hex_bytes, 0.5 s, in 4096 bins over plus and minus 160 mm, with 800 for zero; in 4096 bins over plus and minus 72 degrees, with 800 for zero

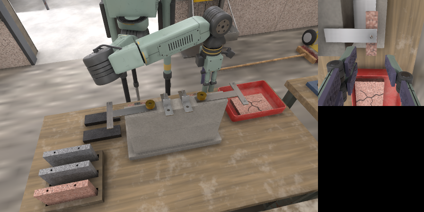R 163 512 558, 1 100 -1, -19 1 98, 42. Base. Camera 711, -3 75 66, 100 4 0

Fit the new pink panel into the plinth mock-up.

E0880E7FC800800800A6A800800800
